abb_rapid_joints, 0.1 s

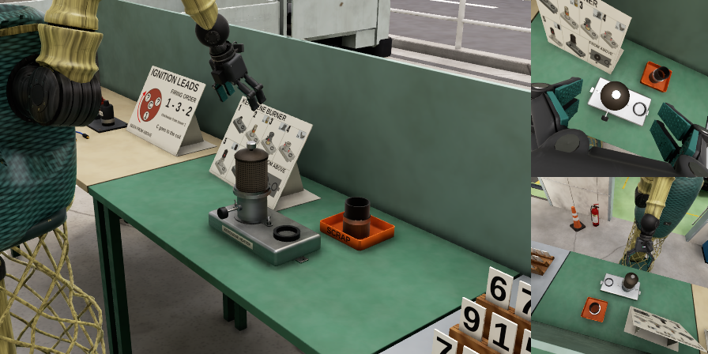R joints 166 0 -6 137 45 -2 136, 597 -271 409, 45 -4 -89, -9 -100 -1, 112. Torso joints 799. Base. Camera -747 -1468 909, 71 59 -37, 64 -77 0
MoveAbsJ [165.5,0.3,-5.9,137.1,44.6,-2.4,135.7], vmax, fine, tool0;
g_MoveTo 112.0;
Set_torso [798.5];
Set_base [0.0,0.0,0.0];

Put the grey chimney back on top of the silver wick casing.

Stop;
